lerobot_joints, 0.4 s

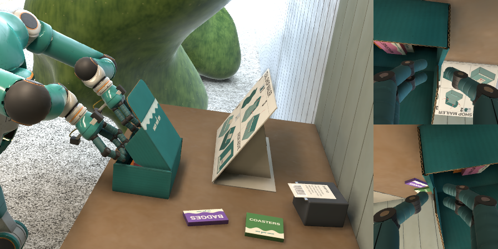R joints 97 55 -91 137 23 -90 26, 489 -99 117, 80 4 -60, 2 99 10, 22, tips 0 -20 145, 12 19 147, -12 19 147. L joints 65 48 -52 135 -160 102 171, 491 118 117, 75 -1 -66, -3 100 -4, 26, tips 0 22 145, 12 -21 147, -12 -21 146. Torso joints 440. Base. Camera 752 -1354 728, -7 93 -37, 99 12 10
{"right_j1.pos": 97.4, "right_j2.pos": 55.0, "right_j3.pos": -91.4, "right_j4.pos": 136.7, "right_j5.pos": 23.1, "right_j6.pos": -89.9, "right_j7.pos": 26.3, "right_grip.pos": 17, "right_thumb_x.pos": 0.0, "right_thumb_y.pos": -20.0, "right_thumb_z.pos": 145.3, "right_index_x.pos": 11.5, "right_index_y.pos": 18.9, "right_index_z.pos": 146.9, "right_middle_x.pos": -11.5, "right_middle_y.pos": 18.8, "right_middle_z.pos": 146.8, "left_j1.pos": 64.9, "left_j2.pos": 47.8, "left_j3.pos": -51.6, "left_j4.pos": 135.3, "left_j5.pos": -159.7, "left_j6.pos": 101.7, "left_j7.pos": 171.0, "left_grip.pos": 21, "left_thumb_x.pos": 0.0, "left_thumb_y.pos": 22.4, "left_thumb_z.pos": 145.3, "left_index_x.pos": 11.5, "left_index_y.pos": -20.9, "left_index_z.pos": 146.6, "left_middle_x.pos": -11.5, "left_middle_y.pos": -20.7, "left_middle_z.pos": 146.4, "t1.pos": 439.6, "forward.pos": 0.0, "left.pos": 0.0, "turn_left.pos": 0.0}

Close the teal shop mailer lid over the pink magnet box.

{"right_j1.pos": 102.6, "right_j2.pos": 68.8, "right_j3.pos": -82.4, "right_j4.pos": 139.0, "right_j5.pos": 58.2, "right_j6.pos": -66.8, "right_j7.pos": 14.1, "right_grip.pos": 19, "right_thumb_x.pos": 0.0, "right_thumb_y.pos": -20.9, "right_thumb_z.pos": 145.2, "right_index_x.pos": 11.5, "right_index_y.pos": 20.0, "right_index_z.pos": 146.9, "right_middle_x.pos": -11.5, "right_middle_y.pos": 19.9, "right_middle_z.pos": 146.8, "left_j1.pos": 72.4, "left_j2.pos": 59.4, "left_j3.pos": -44.4, "left_j4.pos": 133.3, "left_j5.pos": -130.6, "left_j6.pos": 90.8, "left_j7.pos": 142.7, "left_grip.pos": 75, "left_thumb_x.pos": 0.0, "left_thumb_y.pos": 55.8, "left_thumb_z.pos": 145.5, "left_index_x.pos": 11.5, "left_index_y.pos": -54.3, "left_index_z.pos": 146.8, "left_middle_x.pos": -11.5, "left_middle_y.pos": -55.8, "left_middle_z.pos": 146.7, "t1.pos": 439.9, "forward.pos": 0.0, "left.pos": 0.0, "turn_left.pos": 0.0}
